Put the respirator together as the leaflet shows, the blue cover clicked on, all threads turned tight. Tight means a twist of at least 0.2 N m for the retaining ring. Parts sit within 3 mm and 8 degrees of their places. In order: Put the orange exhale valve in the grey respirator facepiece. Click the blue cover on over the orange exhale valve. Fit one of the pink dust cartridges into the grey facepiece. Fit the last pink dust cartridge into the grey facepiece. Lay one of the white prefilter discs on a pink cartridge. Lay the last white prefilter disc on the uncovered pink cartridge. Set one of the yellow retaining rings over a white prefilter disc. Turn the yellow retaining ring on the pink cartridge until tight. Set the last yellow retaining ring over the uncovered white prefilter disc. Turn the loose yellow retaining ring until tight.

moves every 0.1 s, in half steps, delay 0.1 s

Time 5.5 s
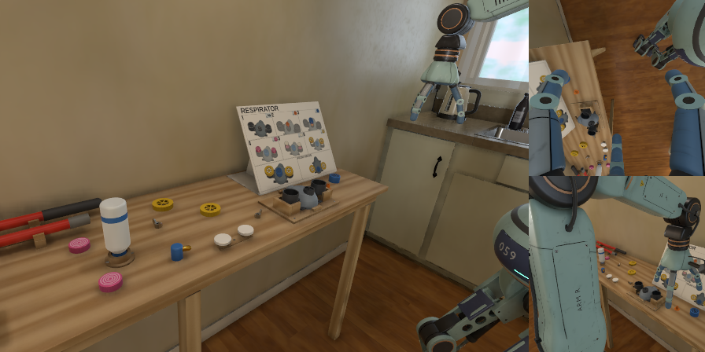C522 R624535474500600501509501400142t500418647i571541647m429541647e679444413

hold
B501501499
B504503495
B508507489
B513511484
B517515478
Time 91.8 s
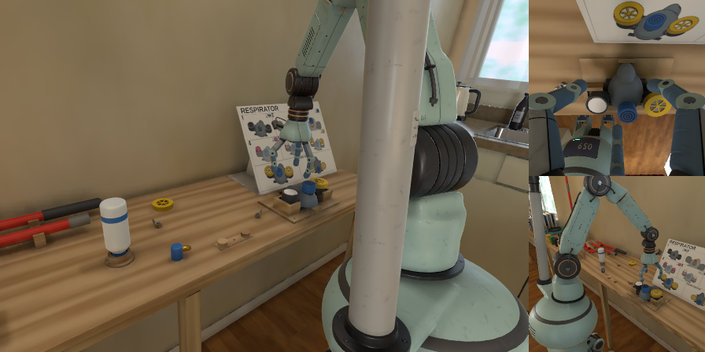C522 R523581464501600501596499528095t500445646i549528646m452529646e544456408

R392504472498416502500
R392506474498418502500
R392508476500418502500
R392510476500418502500
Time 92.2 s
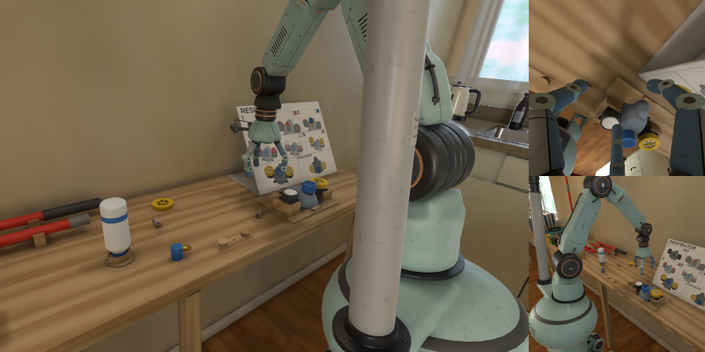C522 R500582458501600500561500579095t500445646i548528646m452528646e535458407

R392510476500416502500
R392510478498418502500
R392512478498418502500
R394512478500418502500
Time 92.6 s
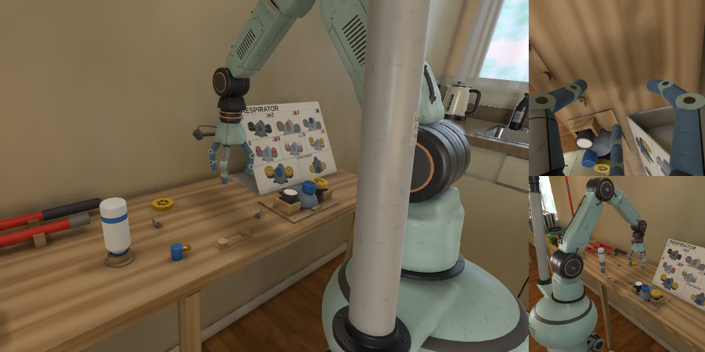C522 R476584453501600500503500600095t500445646i548528646m452528646e524464408

R394512478500416502500
R394512478500416502500
R394518478500418502500
R394524478498418502500
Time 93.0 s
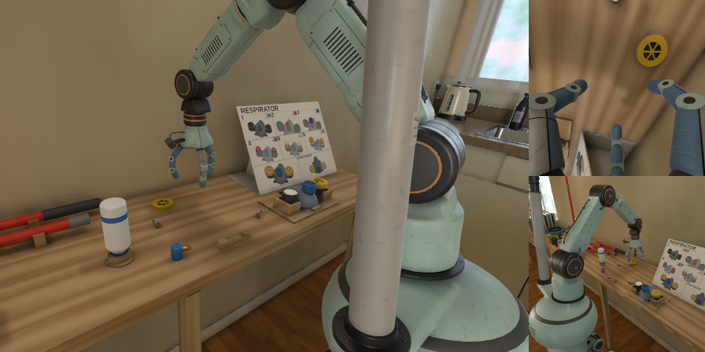C522 R453586448501600500444500583095t500445646i548528646m452528646e512472408

R404536479498420502500
R422542483500430502500
R450542489500456502500
R476534494
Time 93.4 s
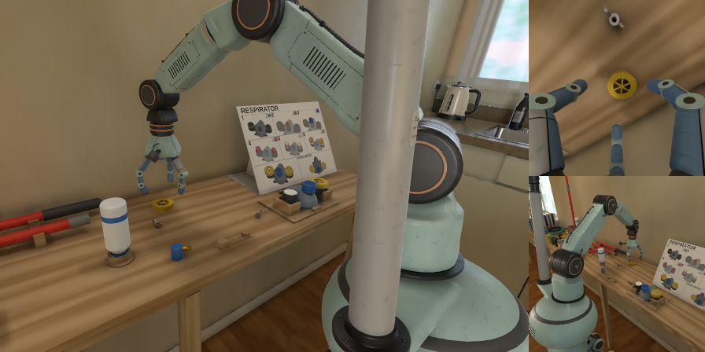C522 R434594444501600500409501541095t500445646i548528646m452528646e499485408

R492520498
hold
hold
hold
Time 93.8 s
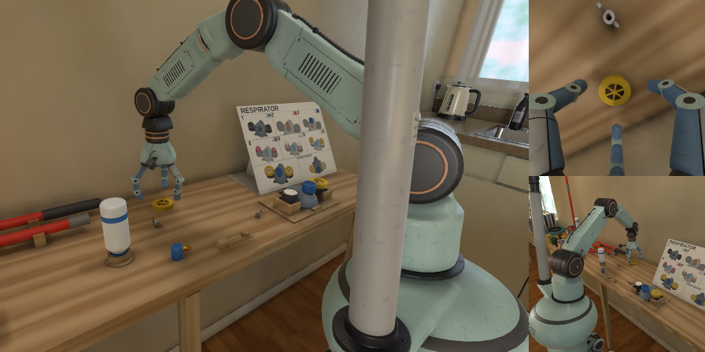C522 R432598443500600500408500539095t500445646i548528646m452528646e496490409

hold
R504520502t500512500i489494500m511494500
R506538502
R504540502t500511500i489494500m511494500
R502530500t500511500i490494500m510494500
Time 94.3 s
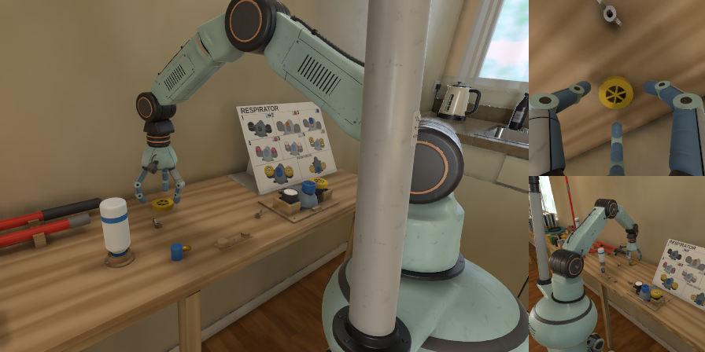C522 R432602444500600500408500539079t500453647i542524646m459524647e495491409

R500518500t500505500i496498500m503498500
R502510498t500513497i484491496m516491496
R500504500t500504500i496498500m504498500
Rt500504501i497498501m504498501
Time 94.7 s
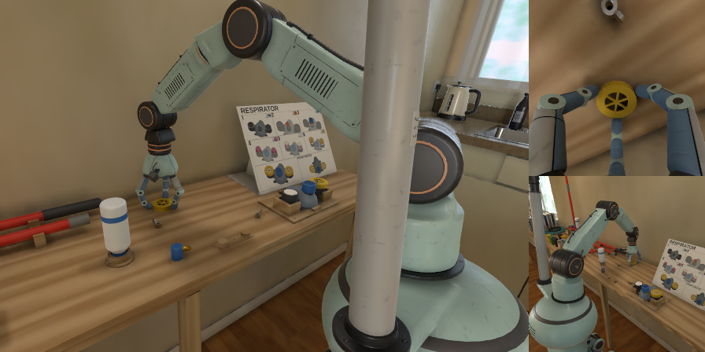C522 R433606444500600500408500539059t500463646i532519646m467519646e494494410

R500500500t500515496i481489494m519489494
Rt500532486i461478477m538478477
Rt500536480i457475468m543475468
Rt500530486i463479477m537478477
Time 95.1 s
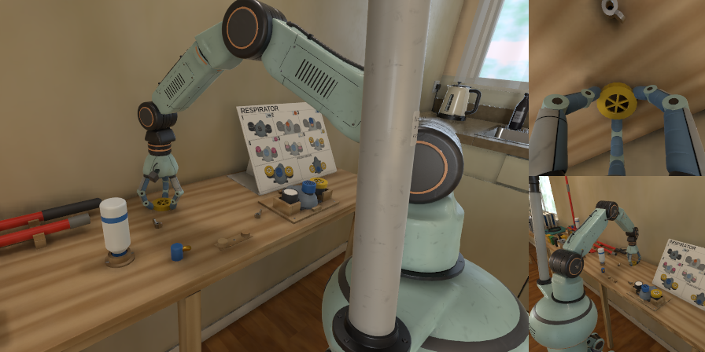C522 R433607444500600500408500539051t500467646i529517646m471517646e494494410

R500496500t500523490i470483484m530482484
R506470500t500516494i477487490m523487490
R516444502500498500500t500514496i480488492m520489492
R538426503500494500500
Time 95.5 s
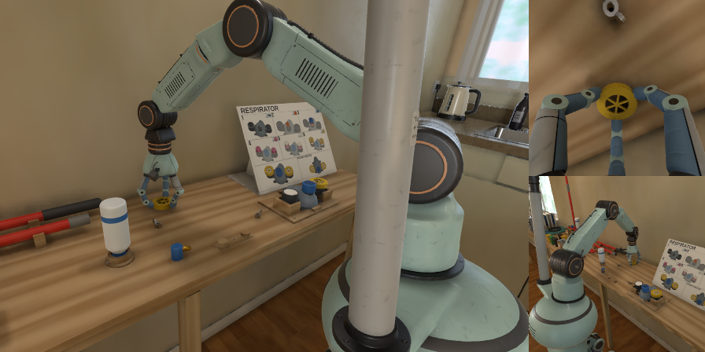C522 R433604444500600500408500539051t500467645i529517646m471517646e495492410

R562424503500488500500t500517494i478488490m522488490
R582436505500486500500m523488490
R594454507500488498500i478488491
R602468508500488498500
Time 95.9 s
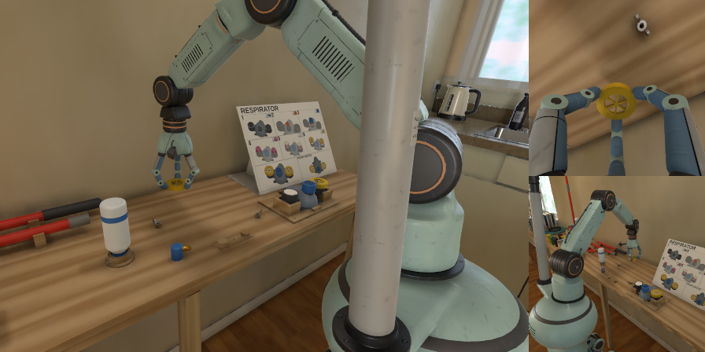C522 R446589444499600500405499532051t500466646i529517646m471517646e506477407

R606478508500486498500i477488490m523487490
R606484508500486498500
R606488506500488498500
R608488506500488500500
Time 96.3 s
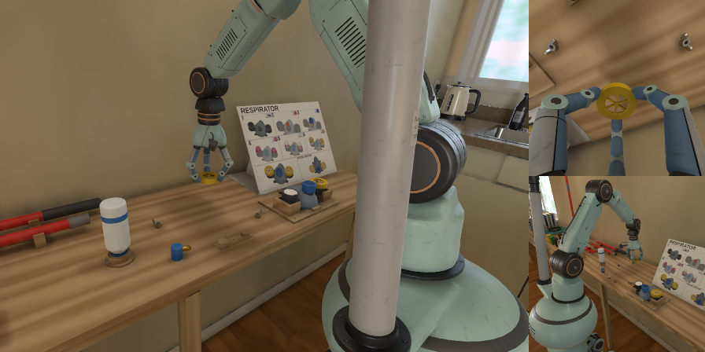C522 R468584446500600500403500522051t500466646i529517646m471517646e520465405

R608486506498486500500
R608486508500486498500
R608488508500486498500
R608488508500486498500
